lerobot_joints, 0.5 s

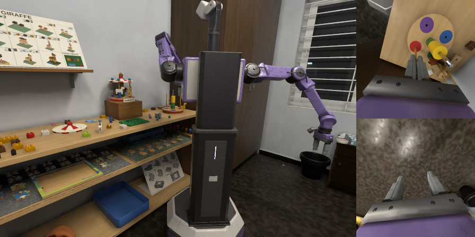R joints 149 84 -79 67 48 -41 -25, -15 -729 652, 0 0 -100, 100 7 0, 60. L joints 140 11 26 97 -15 -62 22, 516 140 931, 0 1 -100, 49 87 0, 6. Torso joints 706. Base. Camera -1057 263 1120, 97 -7 -24, -6 -100 3
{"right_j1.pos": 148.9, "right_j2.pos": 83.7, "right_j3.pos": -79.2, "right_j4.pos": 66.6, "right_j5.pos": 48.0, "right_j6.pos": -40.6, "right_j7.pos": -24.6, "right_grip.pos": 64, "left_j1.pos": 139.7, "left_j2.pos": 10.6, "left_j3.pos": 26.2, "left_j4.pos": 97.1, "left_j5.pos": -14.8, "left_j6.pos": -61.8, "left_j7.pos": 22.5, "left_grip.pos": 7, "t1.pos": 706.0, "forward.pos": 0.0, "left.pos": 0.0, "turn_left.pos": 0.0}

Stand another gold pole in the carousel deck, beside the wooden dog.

{"right_j1.pos": 148.9, "right_j2.pos": 83.7, "right_j3.pos": -79.2, "right_j4.pos": 66.6, "right_j5.pos": 48.0, "right_j6.pos": -40.6, "right_j7.pos": -24.5, "right_grip.pos": 64, "left_j1.pos": 138.6, "left_j2.pos": 10.3, "left_j3.pos": 25.8, "left_j4.pos": 97.2, "left_j5.pos": -15.7, "left_j6.pos": -60.2, "left_j7.pos": 22.1, "left_grip.pos": 0, "t1.pos": 706.0, "forward.pos": 0.0, "left.pos": 0.0, "turn_left.pos": 0.0}
